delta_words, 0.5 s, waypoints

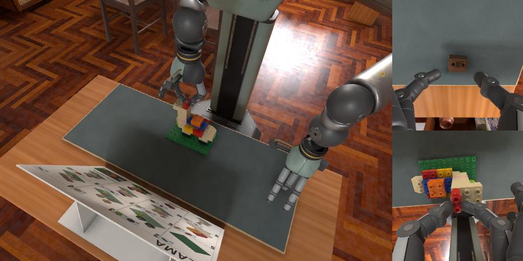R -2 506 492, -1 100 0, -89 0 46, 8, tips 0 -14 144, 23 78 145, 0 12 146, -23 80 145. L 302 624 301, -1 100 0, 52 1 85, 46, tips 0 32 145, 23 -101 130, 0 -31 147, -23 -102 129. Base. Camera 688, 4 80 59, 100 -5 0

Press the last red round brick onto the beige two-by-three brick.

R down 6 away 1 tipright 1 close 8t500521490i500500500m500468481r500500500 L right 0 open 1t500500500i500499499m500500500r500501501 B500499500
